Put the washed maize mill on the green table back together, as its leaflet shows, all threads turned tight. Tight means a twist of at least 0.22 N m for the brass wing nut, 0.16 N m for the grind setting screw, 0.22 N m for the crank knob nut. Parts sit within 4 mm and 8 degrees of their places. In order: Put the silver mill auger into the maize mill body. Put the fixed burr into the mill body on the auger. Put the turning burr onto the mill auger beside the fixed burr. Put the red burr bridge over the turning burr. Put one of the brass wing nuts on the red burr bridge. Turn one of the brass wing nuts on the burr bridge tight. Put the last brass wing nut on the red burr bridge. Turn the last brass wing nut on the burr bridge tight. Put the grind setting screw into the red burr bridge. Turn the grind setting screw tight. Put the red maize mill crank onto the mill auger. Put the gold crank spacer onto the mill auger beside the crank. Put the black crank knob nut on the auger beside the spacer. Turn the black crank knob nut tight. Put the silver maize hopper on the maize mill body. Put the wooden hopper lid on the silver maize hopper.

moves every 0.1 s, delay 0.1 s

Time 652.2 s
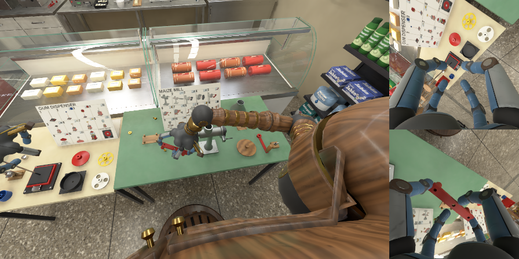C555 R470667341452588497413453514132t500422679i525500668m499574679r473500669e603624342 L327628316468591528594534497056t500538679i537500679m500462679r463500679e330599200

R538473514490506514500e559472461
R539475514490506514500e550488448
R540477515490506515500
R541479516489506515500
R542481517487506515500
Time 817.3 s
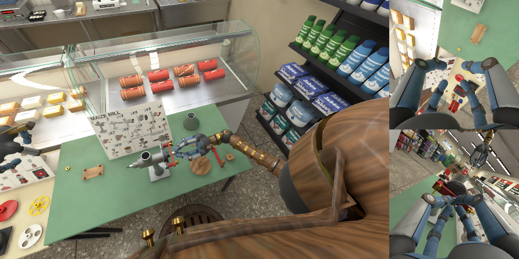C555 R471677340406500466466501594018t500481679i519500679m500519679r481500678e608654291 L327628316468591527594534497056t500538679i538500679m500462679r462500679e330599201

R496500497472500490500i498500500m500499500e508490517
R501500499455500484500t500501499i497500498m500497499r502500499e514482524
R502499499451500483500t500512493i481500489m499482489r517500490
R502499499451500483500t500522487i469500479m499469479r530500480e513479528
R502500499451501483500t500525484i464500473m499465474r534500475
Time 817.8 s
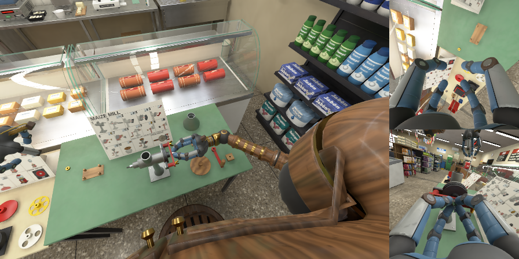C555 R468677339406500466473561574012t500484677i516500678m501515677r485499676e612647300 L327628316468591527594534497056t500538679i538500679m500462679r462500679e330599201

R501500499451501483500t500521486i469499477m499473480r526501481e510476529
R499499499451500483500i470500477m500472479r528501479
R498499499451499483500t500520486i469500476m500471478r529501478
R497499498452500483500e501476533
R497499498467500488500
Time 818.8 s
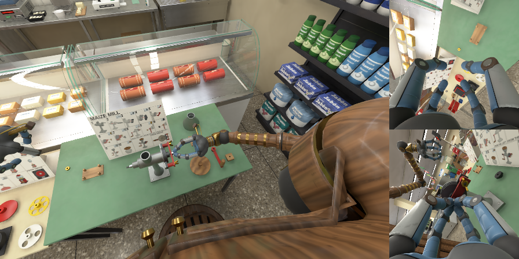C555 R468677339406500466511595470004t500487676i512500676m500511675r488499675e618629323 L327628316468591527594534497056t500538679i538500679m500462679r462500679e329599201

R496499499495500499500e497505498
R496499499488500496500e497506497
R496499499484501495500e497506496
R496499499484501495500e497506496
R496499499483500495500e497506497
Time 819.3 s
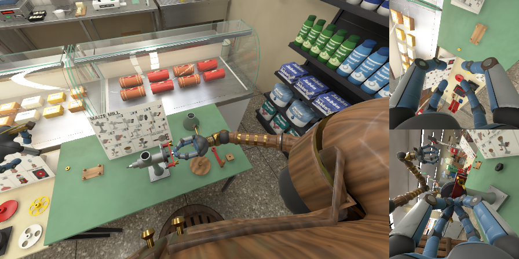C555 R468677339406500466517587453004t500487676i512499676m501511675r488499675e618630322 L327628316468591527594534497056t500538679i538500679m500462679r462500679e329599201

R496499499483500495500e496507497
R496500499486500496500e497506497
R496500499491500497500e497505498
R496500499494501498500e497505498
R496500499494501498500e497505498
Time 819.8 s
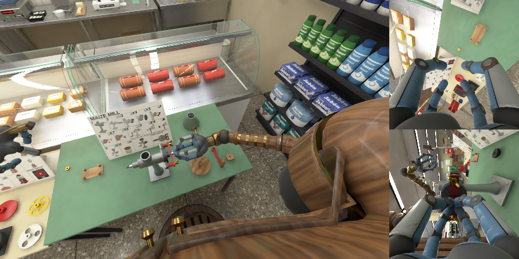C555 R468677339406501466524571434004t500487676i512499676m502511675r489499675e618631320 L327628316468591527594534497056t500538679i538500679m500462679r462500679e329599201

R496500499494500499500e496505499
R496500499494500499500i469502476m497471478e496504499
R496500499494500498500e496504499
R496500499494500498500e496505499
R496500499494501499500e496505499
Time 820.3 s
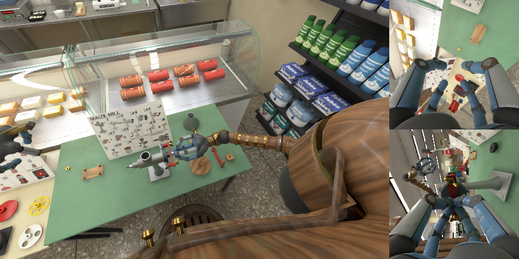C555 R468677339406501466527563427004t500487676i513499676m502511675r489500675e618632319 L327628317468591527594534497056t500538679i538500679m500462679r462500679e329599201

R496500499494501499500m495471477r528499478e496505499
R496501499493500498500e496505499
R496501500493500498500e496505500
R500500499501500500500i468504475m493470477e499500501
R500500499e499500501
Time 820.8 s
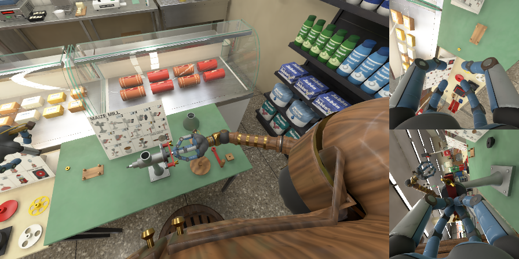C555 R468676339406501466529555422005t500487676i513498676m504511675r490500674e618632319 L327628317468591527594534497056t500538679i538500679m500462679r462500679e329599201

R499500499501500501500t501520486m491470477r527499479e498502500
Re497503500
R499500499
R499500499500500501500t501516490i474504482m493477483r521499485
R499501500506500504500t500505497i491501495m497492495r508500495e495516486
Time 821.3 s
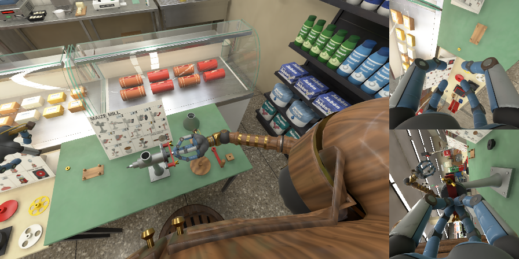C555 R469677339406501466528558423005t500487676i513498676m504511675r489500674e619632319 L327628316468591527594534497056t500538679i538500679m500462679r462500679e329599201

R500501501513500507500t500499500i501500500m500501500r499500500e491527472
R500501501513500506500t500499500i502500500r499500500e491524474
R502501502509500504500t500498500i503499500m501502500r498501500e493516482
R508501503505500502500t500498500i503500501m500502500r498501500e497512484
R514500504502500501500t500493500i507500501m500507501r494501500e500509483
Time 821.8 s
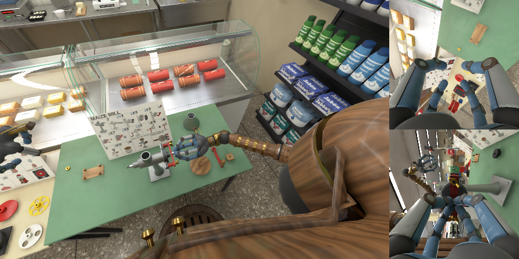C555 R469677340406499466523572435010t500484676i515498676m504513675r486499676e616641309 L327628316468591527594534497056t500538679i538500679m500462679r462500679e330599201

R520500506t500487501i512501501m498513502r486501501e503503487
R522499507t500488502i511501502m497513503r486501503
R514499504t500493502i508501502r490500503
R505500501m498505501
Ri502501501m499503501
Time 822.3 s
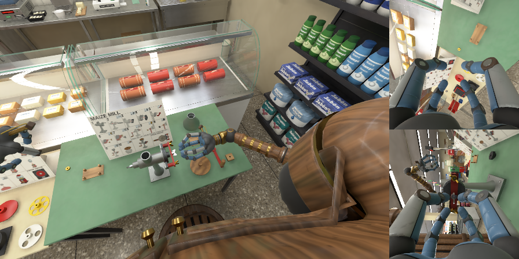C555 R477677342406499466523573435037t500471678i528499678m501527678r472500678e618642303 L327628316468591527594534497056t500538679i538500679m500462679r462500679e329599201

hold
hold
Ri501500500
R503498500501500500500 L504497500t500496500i495500500m500505500r505500500
R507496502503500500500 L507494502e495488506
R514493507507501500500 L515492508499501500500t500496500i495500500m500505500r505500500e490477513
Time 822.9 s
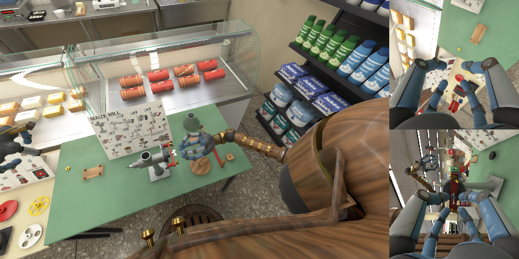C555 R478677343406499466523573436040t500470679i529500679m500529679r471500678e618641303 L327628317468591527594534497054t500537679i537500679m500463679r463500679e330599201

R522489513511502499500 L525492516t500497499i495500498m500505498r505500498e487471523
R528487520515502498500 L534492522499501499500t500489495i483500492m500517492r517500492e486464532
R531487526518502496500 L540493526498502499500t500499500i497500499m500504499r504500499e488471542
R532485529521502494500 L544495529t500494498i490500496m500510496r510500496e493487552
R531485530522503492500 L547498530499502499500t500505503i509500504m500491504r491500504
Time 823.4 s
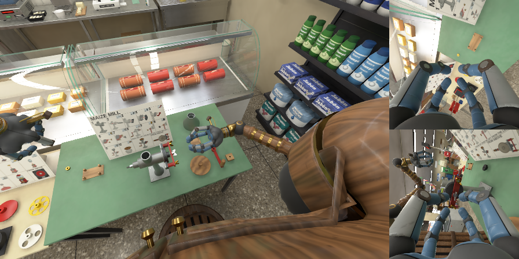C555 R490672352405510470524585454040t500470679i530500679m500529679r471500678e626634302 L341625326469592526594534494030t500527676i523500675m500477675r477500675e323583215

R530485530523502490500 L549499530e499487557
R529485528523502488500 L550500529500502499500e501476556
R528485526522502487500 L550502529501502499500t500501501e503473553
R527485524521501486500 L550504527501502499500e508476554
R526485522521500484500 L550504526502503499500e512488552
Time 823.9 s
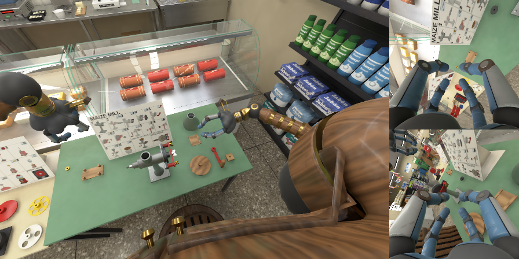C555 R506665369410540485541591492040t500470679i530500679m500529679r471500678e639615304 L368625343470592526594533491043t500532679i531500678m500469678r469500678e323573246

R525485520520501483500 L550505527503503498500
R523485518520502482500 L551508525502503498500
R522485517520502482500 L552509523502503498500
R523485516519501482500 L552510523503503498500e524512547
R524484515518500481500e503436515 L552511522504503498500e525514543
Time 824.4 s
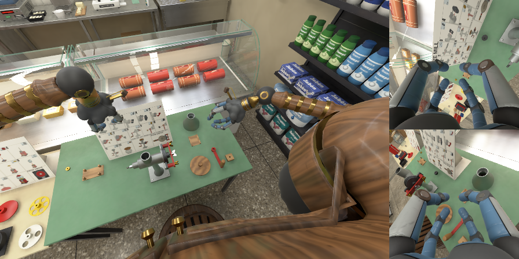C555 R520659381428569507568569523040t500470679i530500679m500529679r471500678e647585309 L397629358473592530594531488043t500532679i532500678m500469678r469500678e332572275

R524483515518499479500 L552512520503504497500e528513541
R525482515517497478500 L552513519503504497500e529515538
R527481516515495477500 L552515517503504496500e531517535
R531479516512493475500 L553517516503504496500e531516532
R534477516510491474500 L553518514503504496500e532515530
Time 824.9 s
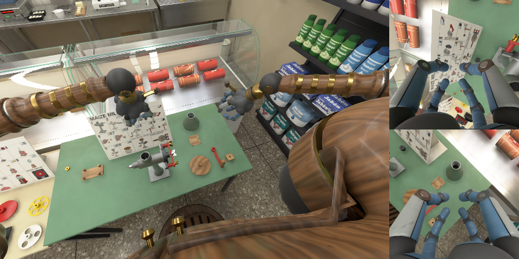C555 R535650391458585530586527544040t500470679i530500679m500529679r471500678e646553315 L426636371480591535595527484043t500532679i532500678m500468678r469500679e348578298

R536475516508489474500 L552520512503504496500e531518526
R539474515507487475500e484457505 L552521511503504495500e532520523
R540472513505484476500e495479497 L552522509503505495500e532521521
R540473510503483477500e501493493 L552524506502505494500
R535477506502484479500e502497494 L552526504502505494500
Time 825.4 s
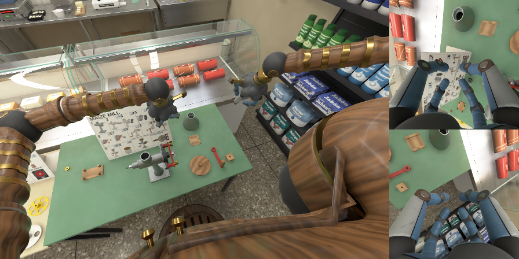C555 R558637401492592539574479564040t500470679i530500679m500529679r471500678e640529316 L457648378489591540595521478043t500532679i532500678m500468678r469500679e367587313

R526483503501486483500e504501495 L551528502502505494500
R514490501501489489500 L549529500501505494500
R506495500500493493500 L547531498499504495500
L546533496497504496500
L545534493495504496500
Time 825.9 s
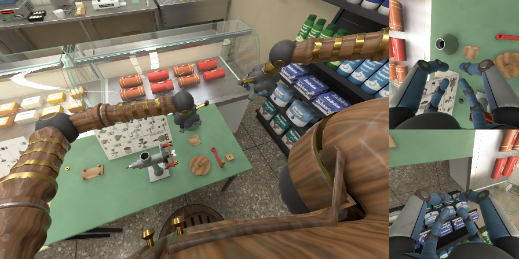C555 R570629404507591541548461578040t500470679i530500679m500529679r471500678e640526313 L485664380501591540595512470043t500532679i532500678m500468678r469500679e385599321

L544535491493504497500
L542537488491503499500e541520505
L539537486489503500500e543519504
L535538485488503501500
R499499498 L532539484487502502500
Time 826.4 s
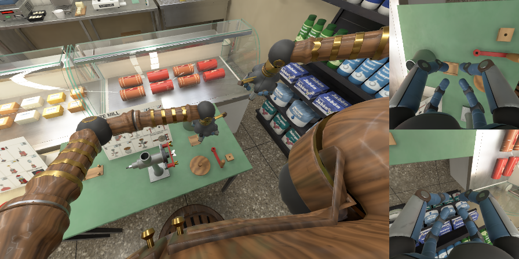C555 R570629403507591541548461578040t500470679i530500679m500529679r471500678e640526313 L510685375505597525593505463043t500532679i532500678m500468678r469500679e407609325

L527538483487502502500
L521535484488502502500
L514528488491501502500
L507519492495501501500
L502511496
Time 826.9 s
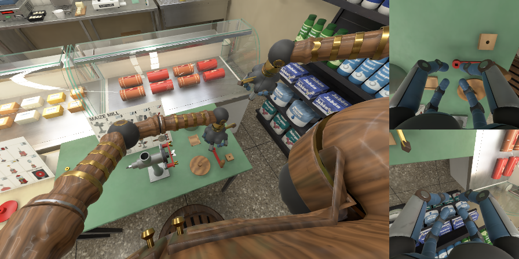C555 R570629403507591541548461578040t500470679i530500679m500529679r471500678e640526313 L523705366500600502592500460043t500532679i532500678m500468678r469500679e429615325

hold
hold
L499499499500500500500
hold
hold
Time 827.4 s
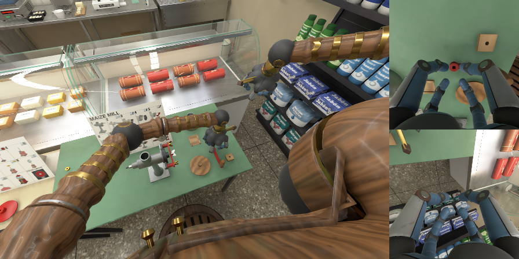C555 R570629403507591541548461578040t500470679i530500679m500529679r471500678e640526313 L524708365500600500591500459043t500532679i532500678m500468678r469500679e430616324

hold
hold
R498498498 L498498499
R497498497
L498499499
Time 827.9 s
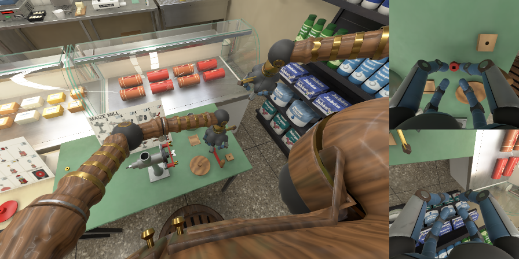C555 R569629403507591541548461578040t500470679i530500679m500529679r471500678e640526313 L524708366500600500591500459043t500532679i532500678m500468678r469500679e430616324

hold
hold
hold
L500504498
L500510498
L500514498
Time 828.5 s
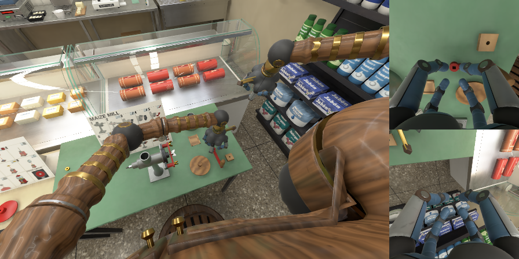C555 R569629403507591541548461578040t500470679i530500679m500529679r471500678e640526313 L524710365500600500591500459043t500532679i532500678m500468678r469500679e430616324

L499514499
L499513498e506509495
L499512498
L500509499
L500506499t500497499i498500500m500502500r502500500
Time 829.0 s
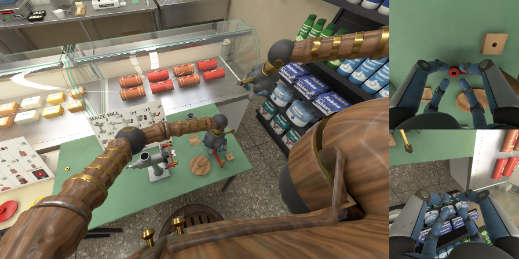C555 R569629403507591541548461578040t500470679i530500679m500529679r471500678e640526313 L524717365500600500591500459043t500532679i532500678m500468678r469500679e432620322

L499504498t500494499i496500500m500504500r504500500
L499503499t500495500m500504500r504500500
Lt500496500i496500500m500504500r504500500
Lt500496500i496500500m500504500r504500500
Lt500496500i496500500m500505500r505500500
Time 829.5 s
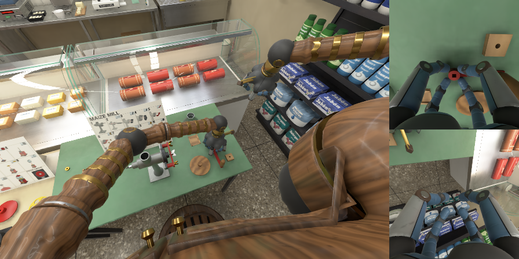C555 R569629403507591541548461578040t500470679i530500679m500529679r471500678e640526313 L524720366500600500591500459033t500525679i527500679m500473679r473500679e433621321

Lt500496500i495500500m500505500r505500500
Lt500502500i495500500m500505500r505500500
Lt500502500i495500500m500500499r500500499
Lt500493497i493500496m500509496r509500496
Lt500482491i478500486m500523486r524500486
Lt500475486i468500477m500534478r535500477
